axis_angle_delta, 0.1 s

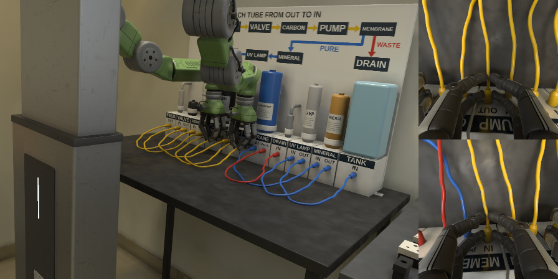R 548 -12 61, 6 3 -100, 3 100 3, 1, tips 19 -10 146, 18 7 147, -18 11 146, -18 -12 146. L 547 124 61, 4 -3 -100, 1 100 -3, 1, tips 18 8 146, 18 -8 146, -18 -12 146, -18 12 146. Base. Camera -518 -746 351, 75 62 -21, 65 -75 9

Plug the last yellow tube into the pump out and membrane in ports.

right position: 0.0 0.0 -0.1; gripper: 2.7; thumb: -0.1 -1.2 0.0; index: 0.0 1.6 -0.1; middle: 0.0 1.2 0.1; ring: 0.0 -1.1 0.1
left position: 0.1 0.0 -0.1; rotation: 0.25 -0.78 0.58 0.2; gripper: 2.7; thumb: 0.0 1.5 0.0; index: 0.0 -1.5 0.0; middle: 0.0 -1.1 0.1; ring: 0.0 1.1 0.1
base: 0.0 0.0 0.0
